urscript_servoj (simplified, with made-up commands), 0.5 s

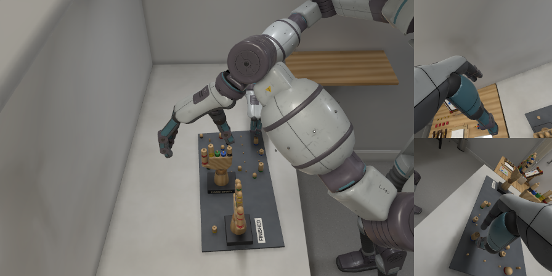R joints 56 69 -71 104 104 -49 -62, 534 -316 88, 1 0 -100, 18 98 0, 11, tips 22 36 153, 23 80 155, 9 54 92. L joints 87 33 -42 90 49 -101 35, 805 205 570, 0 0 -100, -100 0 0, 119, tips 22 14 152, 30 -130 154, 6 -130 154. Torso joints 554. Base. Camera 841 861 1215, -6 -72 -69, -99 14 -5
right: servoj([0.9830, 1.2047, -1.2324, 1.8077, 1.8065, -0.8553, -1.0827])
right: rq_move(232)
right: set_thumb([0.022, 0.036, 0.153])
right: set_index([0.023, 0.080, 0.155])
right: set_middle([0.009, 0.054, 0.092])
left: servoj([1.5181, 0.5801, -0.7382, 1.5691, 0.8535, -1.7595, 0.6046])
left: rq_move(0)
left: set_thumb([0.022, 0.014, 0.152])
left: set_index([0.030, -0.130, 0.154])
left: set_middle([0.006, -0.130, 0.154])
set_torso([0.554])
set_base([0.000, 0.000, 0.0000])

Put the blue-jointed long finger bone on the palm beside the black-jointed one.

right: servoj([0.9466, 1.1641, -1.2410, 1.7659, 1.7856, -0.8226, -1.1034])
left: servoj([1.5178, 0.5803, -0.7382, 1.5707, 0.8535, -1.7601, 0.6054])
set_base([0.000, 0.000, -0.0002])
